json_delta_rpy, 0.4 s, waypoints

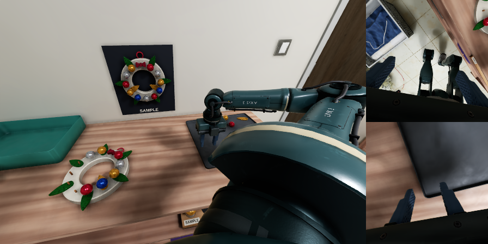R 273 -461 97, 0 0 -100, -65 -76 0, 46. L 362 206 346, 0 0 -100, 0 -100 0, 110. Base. Head -50 35. Camera 86 -67 505, 53 -63 -57, -77 -64 0

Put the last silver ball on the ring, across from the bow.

{"right": {"position": {"x": -121.8, "y": -111.3, "z": -9.5}, "rotation": {"roll": 0.0, "pitch": -0.1, "yaw": 8.7}}, "left": {"position": {"x": -0.1, "y": 0.0, "z": -0.2}}}
